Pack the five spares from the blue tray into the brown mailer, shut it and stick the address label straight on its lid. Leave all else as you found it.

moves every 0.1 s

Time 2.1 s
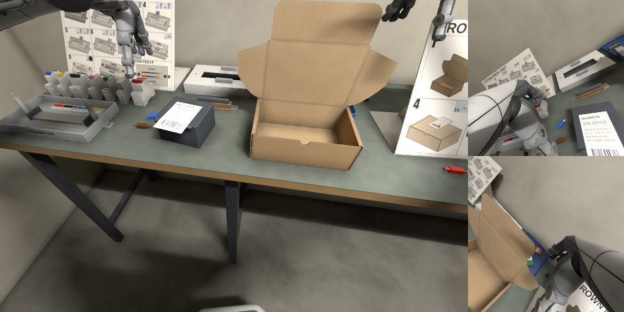C546 R582530361500600500491500600104t509490633i525612635m507613635r489613631e637531292 L447549367500600500509500400103t509510633i525388635m506387635r489387631e376532301

R499499499 L499499499
R499497499 L499497499
R499491498e499493502 L499492499e501494501
R499484498e500485501 L499484499e500486501
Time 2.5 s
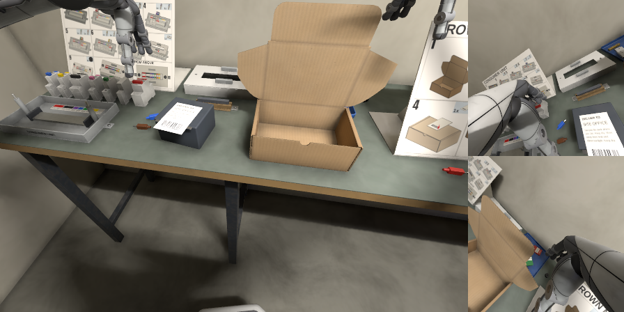C546 R581529361500600500491500600104t509490633i525612635m507613635r489613631e637531292 L447549367500600500509500400103t509510633i525388635m506387635r489387631e376533301

R499477498e500479501 L499477498e500479501
R500472498e498476503 L499473498e501476501
R500470499e497476504 L499471499e502475501
R499475499e498479503 L499475499e502478501
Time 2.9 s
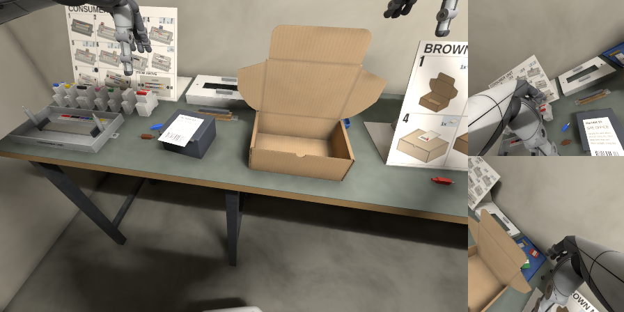C546 R582528361500600500491500600104t509490633i525612635m507613635r489613631e637531293 L447547367500600500509500400103t509510633i525388635m506387635r489387631e376533302

R499479499e499481503 L500479499e501481501
R499479499e499480502 L500479499e501481501
R499480499e499481502 L499480498e501482501
R499481498e499482502 L499481498e500483501
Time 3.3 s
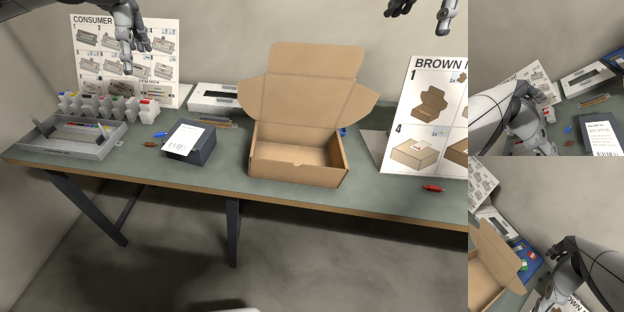C546 R582528361500600500491500600104t509490633i525612635m507613635r489613631e637531293 L447548367500600500509500400103t509510633i525388635m506387635r489387631e376532301

R499480499e499481502 L499480499e500481501
R499477499e499479502 L499478499e501480501
R499479499e499481502 L499480498e500482501
R499486498e501484500 L499486498e500485501
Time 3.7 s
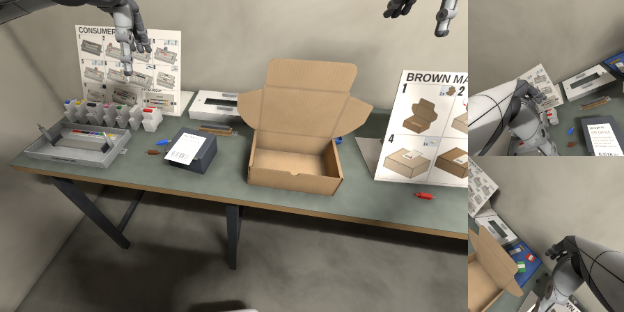C546 R582529361500600500491500600104t509490633i525612635m507613635r489613631e637531293 L447548366500600500509500400103t509510633i525388635m506387635r489387631e376533301

R499494498
hold
hold
hold
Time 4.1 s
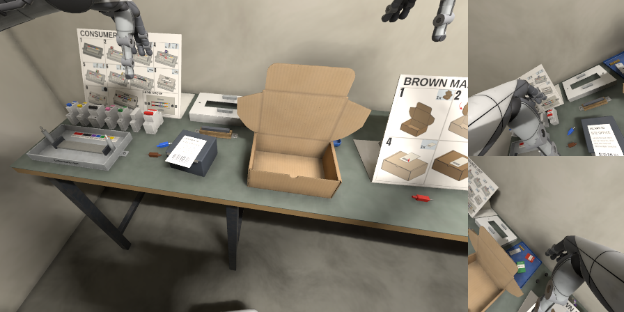C546 R582530361500600500491500600104t509490633i525612635m507613635r489613631e637531292 L447550367500600500509500400103t509510633i525388635m506387635r489387631e376533301

R499498499
hold
B501504494
B504511484
L499499499 B507519472
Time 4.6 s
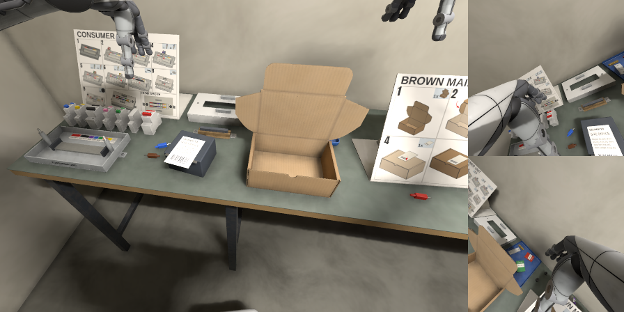C546 R581530361500600500491500600104t509490633i525612635m507613635r489613631e637531293 L446549367500600500509500400103t509510633i525388635m506387635r489387631e375533302

B511526462
B514533451
B516539442
B518543434
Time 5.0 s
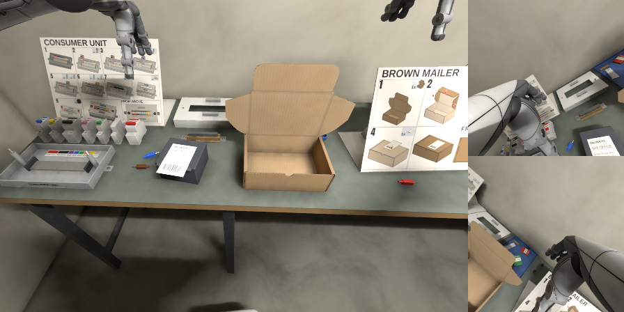C546 R581530362500600500491500600104t509490633i525612635m507613635r489613631e637531293 L446549367500600500509500400103t509510633i525388635m506387635r489387631e375533301

B521547428
B523551423
B523553420
B523553419
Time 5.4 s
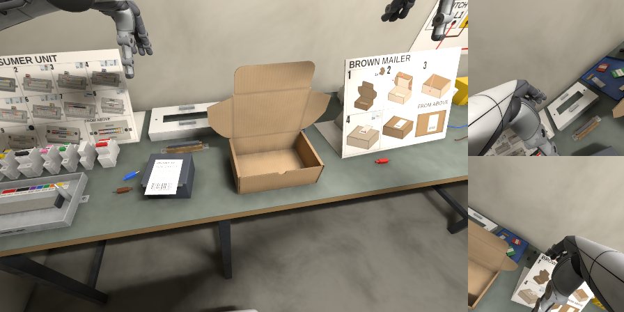C546 R581530362500600500491500600104t509490633i525612635m507613635r489613631e637531293 L447549367500600500509500400103t509510633i525388635m506387635r489387631e376533302

B524553419
B523551422
B522549426
B520545431
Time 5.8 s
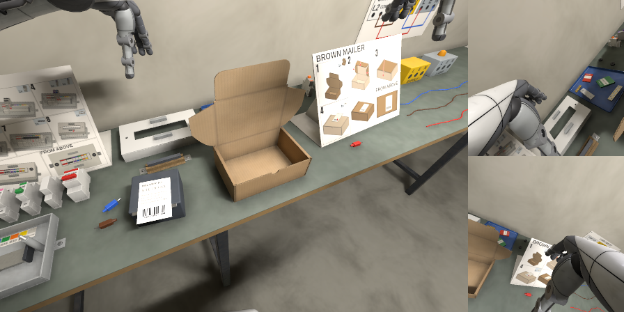C546 R582530361500600500491500600104t509490633i525612635m507613635r489613631e638531292 L447549367500600500509500400103t509510633i525388635m506387635r489387631e376532302

B517540438
B514534447
L501498498 B511529457
B509522468
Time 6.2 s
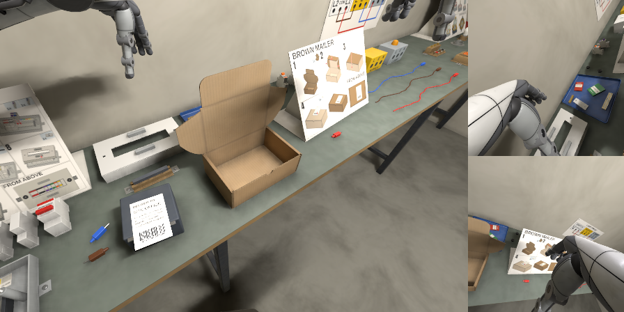C546 R582530361500600500491500600104t509490633i525612635m507613635r489613631e638531292 L447549366500600500509500400103t509510633i525388635m506387635r489387631e376532301

B506514479
hold
hold
hold
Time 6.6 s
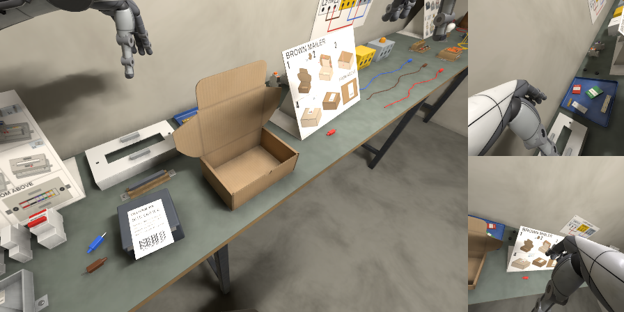C546 R582530361500600500491500600104t509490633i525612635m507613635r489613631e638531292 L447549366500600500509500400103t509510633i525388635m506387635r489387631e376532301

hold
hold
hold
L506507506500505500500
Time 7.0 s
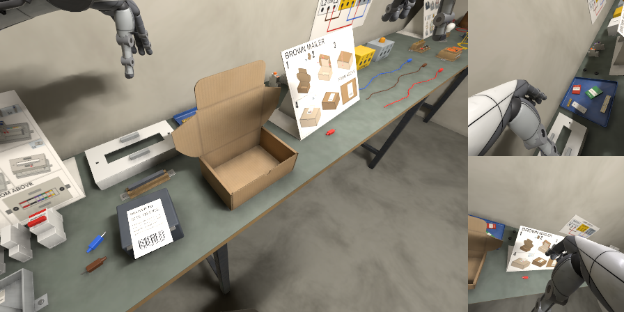C546 R582530361500600500491500600104t509490633i525612635m507613635r489613631e637531292 L447549367500600500509500400103t509510633i525388635m506387635r489387631e376532301

L514515513500511500500
L520522518500515500500
L522525521500517500500
L524525522501518499500
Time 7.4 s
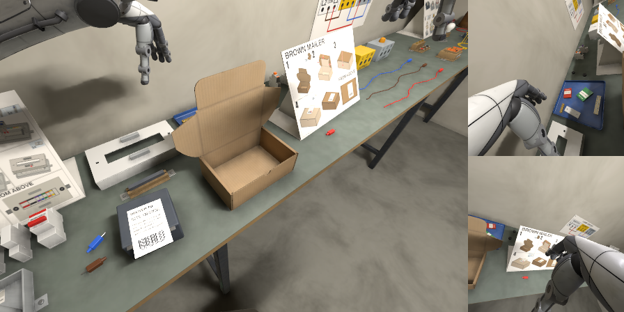C546 R582530361500600500491500600104t509490633i525612635m507613635r489613631e637531292 L454557374499600499489499401103t509510633i525388635m506387635r489387631e380539306

L524525522501518499500
L524524522501518499500
L525524523501518499500
L525524523501518499500
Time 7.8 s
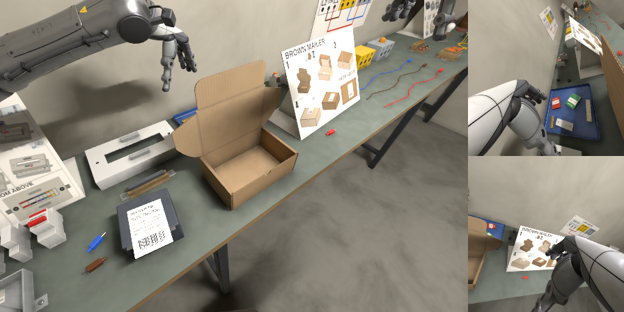C546 R582530361500600500491500600104t509490633i525612635m507613635r489613631e637531292 L465568384499600500464499407103t509510633i525388635m506387635r489387631e386546312

L525525523501518499500
L525526522501519499500
L524527521501519500500
L522528520501518500500
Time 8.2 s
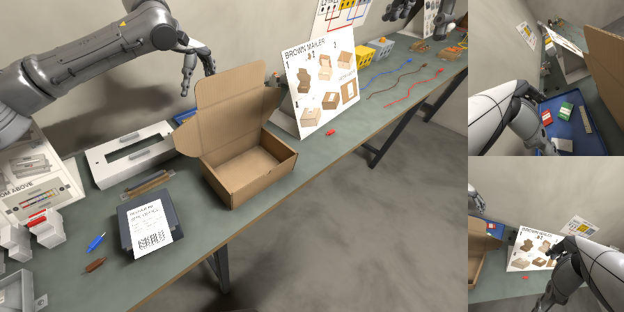C546 R582530361500600500491500600104t509490633i525612635m507613635r489613631e637531292 L475579394499600500440499420103t509510633i525388635m506387635r489387631e396553318

L521529519501518499500
L520531518501518499500
L518533517501518499500
L517535515500518499500
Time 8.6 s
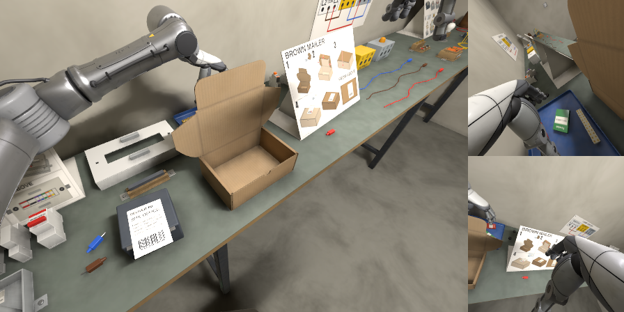C546 R581530361500600500491500600104t509490633i525612635m507613635r489613631e637530292 L484593402500600500421500438103t509510633i525388635m506387635r489387631e407559322

L516535514500518499500
L514536513501518500500
L512536512501517500500
L510530509501515500500
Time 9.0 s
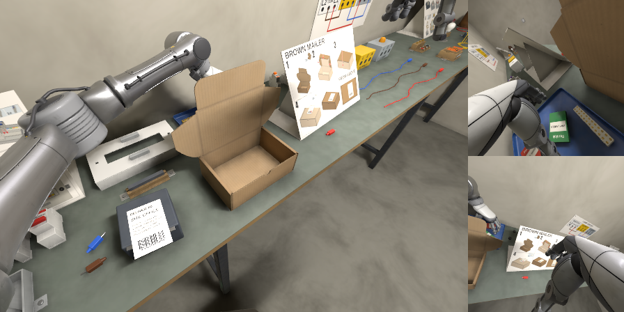C546 R581530361500600500491500600104t509490633i525612635m507613635r489613631e637530292 L490608409500600499408500461103t509510633i525388635m506387635r489387631e422564326

L507523505501511500500
L503513502501506500500
L500505500501503500500
hold
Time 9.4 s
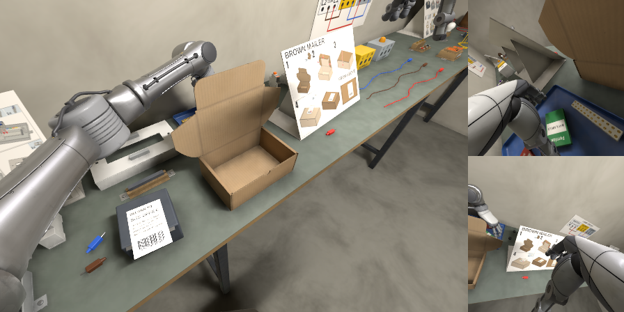C546 R581530361500600500491500600104t509490633i525612635m507613635r489613631e637530292 L492615411500600500404500472103t509510633i525388635m506387635r489387631e431566327

hold
hold
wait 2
L499498497
L499497496
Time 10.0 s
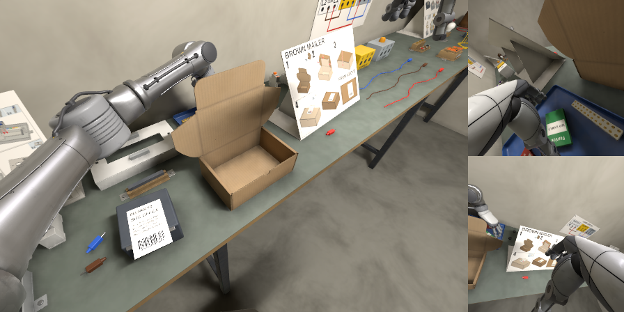C546 R581530361500600500491500600104t509490633i525612635m507613635r489613631e637530292 L492615411500600500404500472103t509510633i525388635m506387635r489387631e430566327

hold
hold
hold
L499511500t500497501i500503501m500503500r500503500
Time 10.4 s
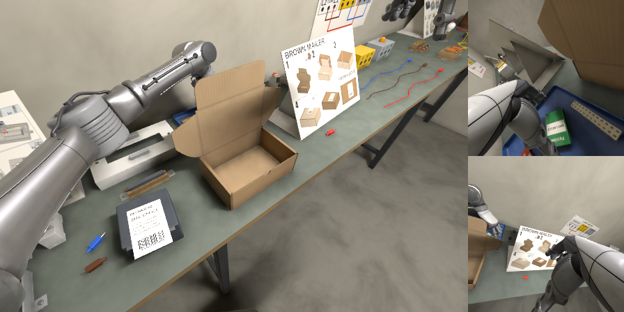C546 R581530361500600500491500600104t509490633i525612635m507613635r489613631e637530292 L492615410500600500404500472103t509510633i525388635m506387635r489387631e430566327

L499522500t501495501i500505501m500505500r500505500
L499525500m500505500r500505500
L500520499500501500500t501496500i500503500m500505500r500505500
L499511498t501497499i500503499m500505500r500505500
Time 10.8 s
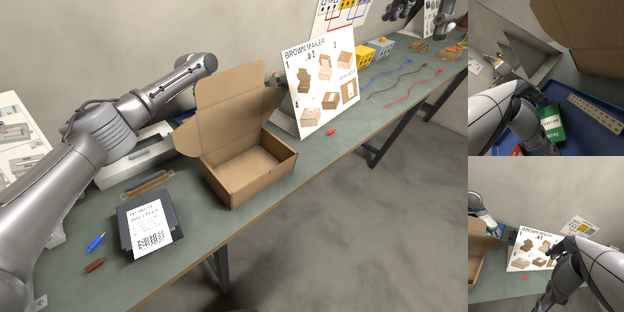C546 R581530361500600500491500600104t509490633i525612635m507613635r489613631e637530292 L492624411500600500404500472095t510505634i525393636m506393635r489392631e434570326

L499503497500500500500t501497500m500505500r500505500e506497501
Lt501496500i500504500m500506501r500505500
Lt501495500i500505500m500506500r500505500
Li500506500r500505500
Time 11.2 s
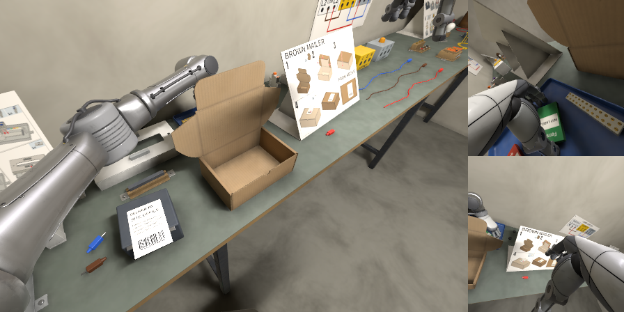C546 R581530361500600500491500600104t509490633i525612635m507613635r489613631e637531292 L492625411501600500404501472086t510500634i525398636m506396635r489399631e433570327

Lt501496500m500505500r500505500
Lt501495500i500505500m500506501r500505500
Lt501494500i500505500r500505500
L499500498i500506500m500506500r500505500
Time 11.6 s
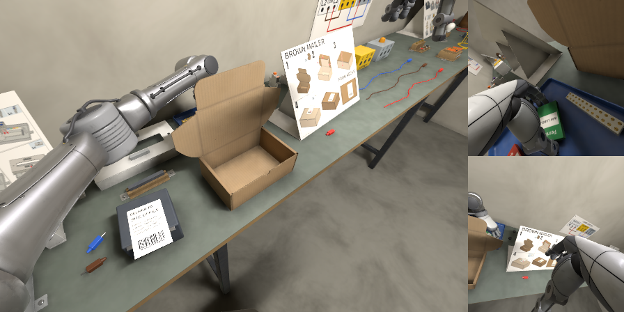C546 R581530361500600500491500600104t509490633i525612635m507613635r489613631e637531292 L492625411501600500404501472076t511494634i525405635m506399635r489405631e433570327

Lt501495500i500505500m500505500r500505500
Lt500499500i501500500m500505500r500505500
Lt500496500i500502500m500501500r500501500
Lt500492500i500504500m500502500
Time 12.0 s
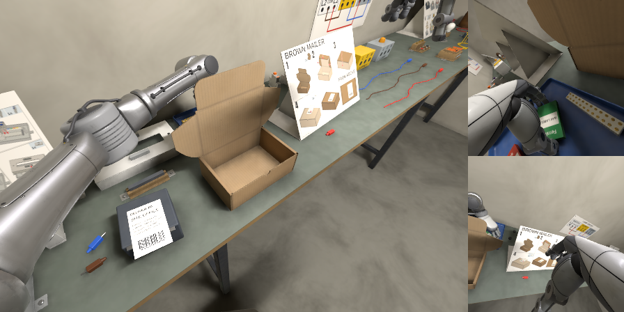C546 R581530361500600500491500600104t509490633i525612635m507613635r489613631e637531292 L492625411500600500404500472073t511493634i525406635m506401635r489410631e434570327

Lt501487500i499507500m500503500
L499498498t501487500i499507500m500504500
L499489498t501487500i499508500m500506501r500501500
L499478498t500488500i499509500
L499466498t500488500
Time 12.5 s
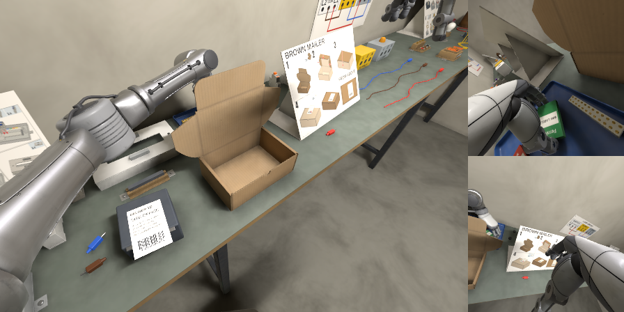C547 R581530361500600500491500600104t509490633i525612635m507613635r489613631e637531292 L492620411500600500404500472071t512492634i525407635m506402636r489410631e433568326

L498462497t500488500
L499465497t500487500
L499473498t500487499i500508500
L499485499t500487499
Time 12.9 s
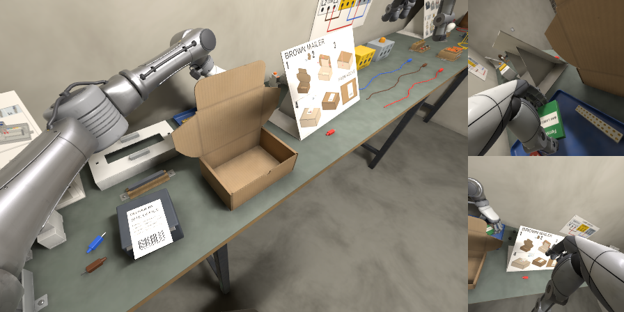C546 R581530361500600500491500600104t509490633i525612635m507613635r489613631e637531292 L492607411500600500404500472071t512492634i525407635m506402636r489410631e431561328

Lt500487499
Lt500487500
Lt500487500
L499497497t500487500
L499483496t500487499
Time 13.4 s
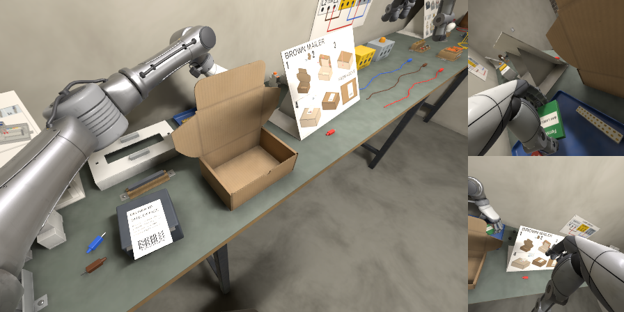C546 R581530361500600500491500600104t509490633i525612635m507613635r489613631e637531292 L492606411500600500404500472071t512492634i525407635m507402636r489410631e431561327

L499467494t500487499m500504499
L500454490500499500500t500487499e493478500
L500448487500497500500t500487500e488474499
L501445484500492500500t500487500
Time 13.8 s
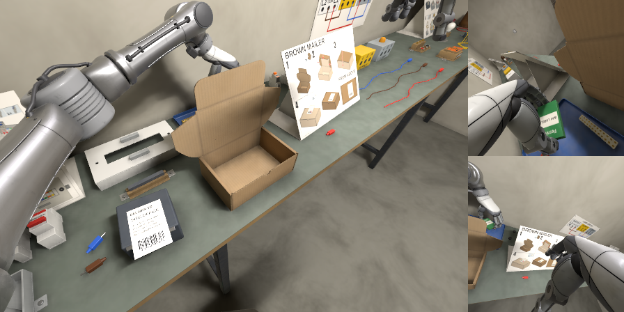C546 R581530361500600500491500600104t509490633i525612635m507613635r489613631e637530292 L492589408500600500404500470071t512492634i525407635m507402635r489410631e426552327

L502446482500487500500t500487500
L503448480500483500500t500487500
L504448477500481499500t500487499
L505450475499481499500t500487499
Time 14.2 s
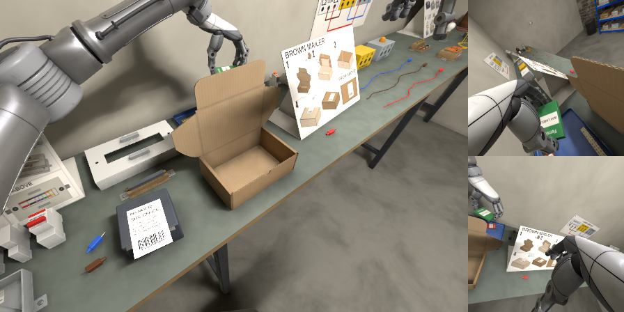C546 R581529361500600500491500600104t509490633i525612635m507613635r489613631e637530292 L494567400500600501414500449071t512492634i525407635m507402635r489410631e417542325

L506451472499481500500t501487499i499508500e491470494
L508454469500481500500t500488500e493469494
L510458465500481500500t500488500
L513465460499481500500t500488500
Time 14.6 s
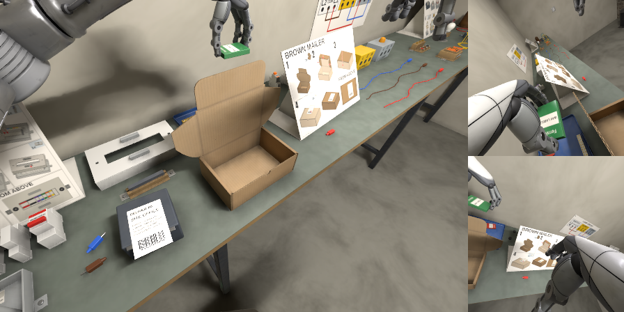C546 R581530361500600500491500600104t509490633i525612635m507613635r489613631e637531292 L498549388500600501431500428071t512492634i525407635m507402635r489410631e412530322

L515472456499481500500t501487500
L518482453500481500500t501487499
L519493451500481500500t501487499
L520505450499481500500t501487499
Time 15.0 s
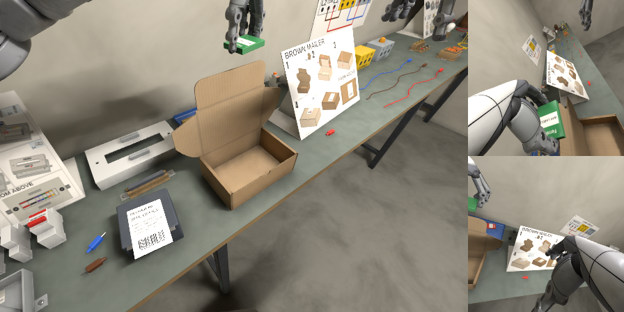C546 R581530361500600500491500600104t509490633i525612635m507613635r489613631e637531292 L506541369500600501454501411071t512492634i525407635m507402635r489410631e413522321

L519515452499482500500t500488500e514490501
L517524455499482500500t500488500
L514533459499481500500t500488500
L510540465499481500500t501487500
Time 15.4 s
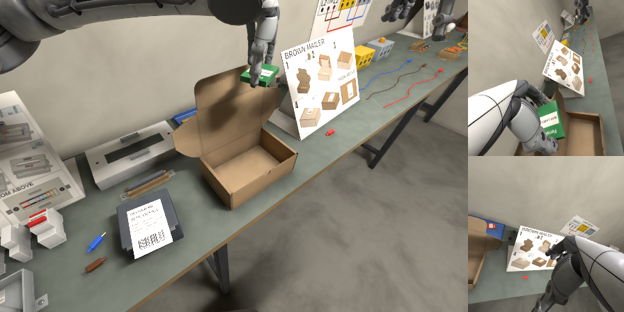C546 R581530361500600500491500600104t509490633i525612635m507613635r489613631e637531292 L513550351500600501480501402071t512492634i525407635m507402635r489410631e419519322

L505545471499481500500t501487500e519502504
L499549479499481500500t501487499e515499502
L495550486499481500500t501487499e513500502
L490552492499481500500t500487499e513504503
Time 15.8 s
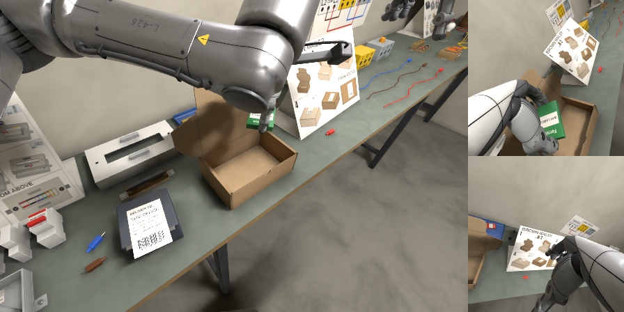C546 R581530361500600500491500600104t509490633i525612635m507613635r489613631e637530293 L514570342501600500507500400071t512492634i525407635m507402635r489410631e426519323

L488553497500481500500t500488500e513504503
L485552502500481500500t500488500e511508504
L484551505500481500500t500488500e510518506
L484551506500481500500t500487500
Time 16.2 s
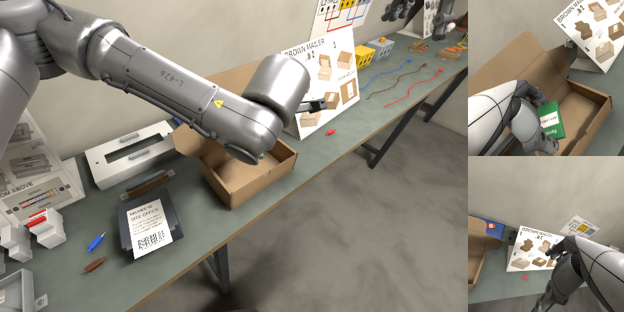C546 R581530361500600500491500600104t509490633i525612635m507613635r489613631e637531293 L508593342500600500535500406071t512492634i525407635m507402635r489410631e430523325

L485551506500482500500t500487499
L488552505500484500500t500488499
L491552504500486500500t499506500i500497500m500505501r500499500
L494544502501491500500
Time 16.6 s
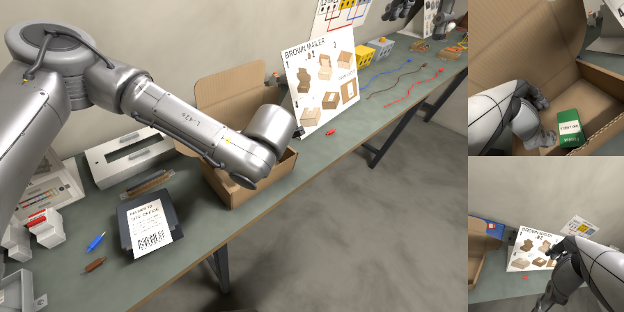C546 R581530361500600500491500600104t509490633i525612635m507613635r489613631e637530292 L503615345500600500556500417054t513481634i524414635m507406635r489410631e433539328

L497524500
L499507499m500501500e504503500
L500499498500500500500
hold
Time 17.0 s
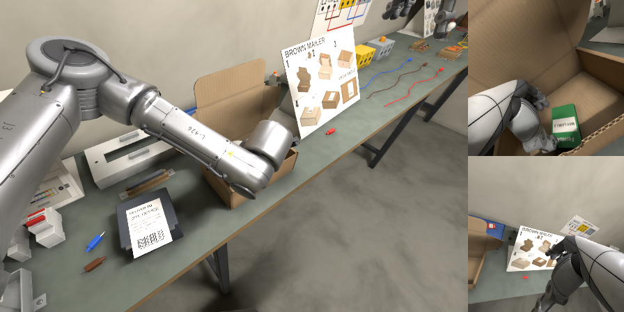C546 R581529361500600500491500600104t509490633i525612635m507613635r489613631e637530293 L503621345500600500559500419061t512488634i524410635m506410636r489409631e434542328

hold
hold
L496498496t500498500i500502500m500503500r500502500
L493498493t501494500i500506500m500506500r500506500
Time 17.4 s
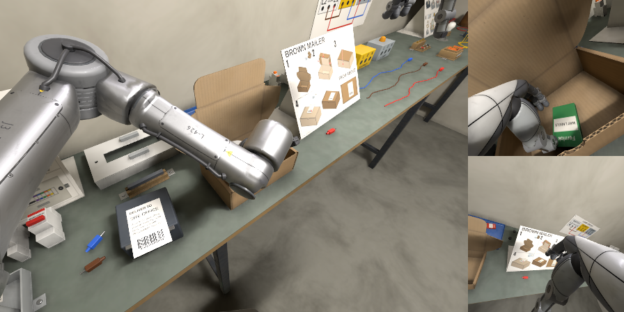C546 R581529361500600500491500600104t509490633i525612635m507613635r489613631e636530293 L502621344500600500559500419060t512487634i524411635m506411636r489410631e434542328

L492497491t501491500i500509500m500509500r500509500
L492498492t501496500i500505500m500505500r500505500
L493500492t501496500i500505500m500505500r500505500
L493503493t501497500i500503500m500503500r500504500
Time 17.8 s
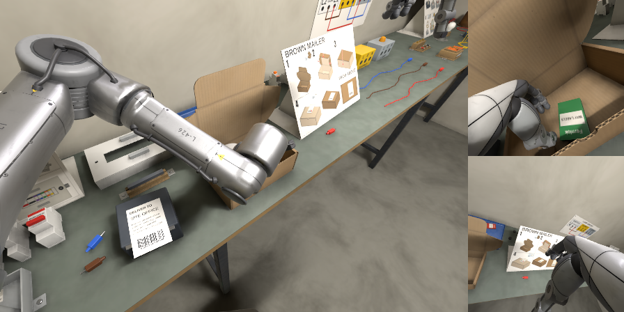C546 R581529361500600500491500600104t509490633i525612635m507613635r489613631e637530293 L499621341500600500559500419045t513481634i524419635m506419636r489418631e431542328

L496507495500499500500m500503500
L499510499
L505507503500496500500t500494499i500504499m500503499
L508503506500494500500t500501500i501500500m500501500
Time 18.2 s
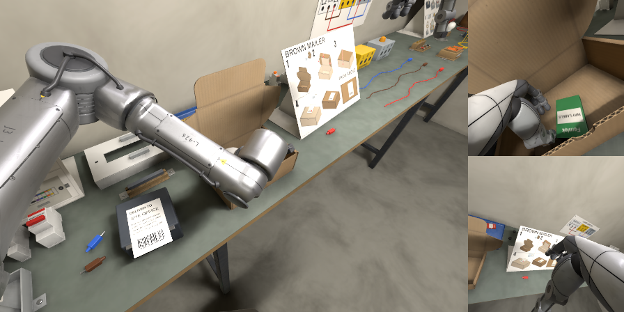C546 R581529361500600500491500600104t509490633i525612635m507613635r489613631e637530293 L500624342500600500562500422037t514476634i524423635m506422635r489421631e432544328

L510500507500493500500t500496500i500502500m500501500
L510499507500494500500t500502500i500498500m500499500
L508498509500496500500i500499500m500499500
L507499510500497500500
